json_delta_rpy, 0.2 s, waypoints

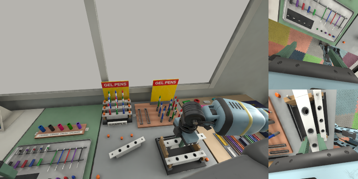R 310 -313 135, 0 -1 -100, -100 9 0, 27. L 327 382 237, 1 0 -100, 0 -100 0, 110. Base. Head -16 36. Camera 119 -24 648, 78 -22 -59, -27 -96 0

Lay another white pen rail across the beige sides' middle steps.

{"right": {"position": {"x": -0.1, "y": -5.1, "z": -30.1}, "rotation": {"roll": 0.1, "pitch": -0.1, "yaw": -0.3}, "grip": 0.17}, "left": {"position": {"x": 0.2, "y": 0.2, "z": 0.0}}, "head": {"pan": -0.1, "tilt": 0.1}}
